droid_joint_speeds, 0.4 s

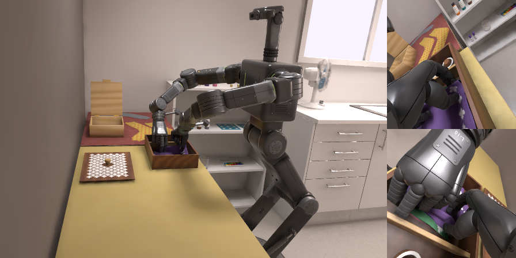R joints 75 46 -102 88 115 -45 -66, 440 -157 40, 0 0 -100, 0 100 0, 23, tips 15 27 125, 23 66 126, 6 66 125, -10 40 66, -21 39 60. L joints 79 6 -115 91 71 -22 9, 340 -162 41, 0 -10 -99, -5 99 -10, 19, tips 15 -30 124, 24 -64 126, 6 -64 125, -10 -40 66, -21 -39 60. Torso joints 347. Base. Camera 704 1311 587, -26 -92 -28, -96 25 7

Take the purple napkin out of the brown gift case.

[0.00, 0.00, 0.00, 0.00, 0.00, 0.00, 0.00, 0.92, -0.002, 0.019, 0.000, 0.000, -0.026, 0.000, 0.000, -0.020, 0.000, 0.000, 0.000, 0.000, 0.000, 0.000, 0.000, 0.00, 0.00, 0.00, 0.00, 0.00, 0.00, 0.00, 0.96, 0.001, -0.019, 0.000, 0.000, 0.026, 0.000, 0.000, 0.022, 0.000, 0.000, 0.000, 0.000, 0.000, 0.000, 0.000, 0.000, 0.000, 0.000, 0.000]
